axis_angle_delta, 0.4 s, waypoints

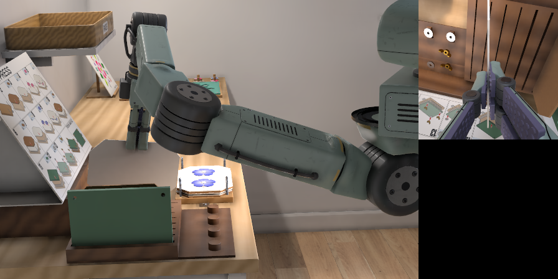R 785 -87 191, 20 -3 -98, -57 80 -15, 1. Base. Camera -13 1129 587, 44 -86 -27, -89 -45 -3

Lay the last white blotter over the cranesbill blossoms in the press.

position: -1.0 -8.0 0.7; rotation: -0.24 -0.74 0.62 27.0; gripper: 0.0
base: 0.0 0.0 0.0
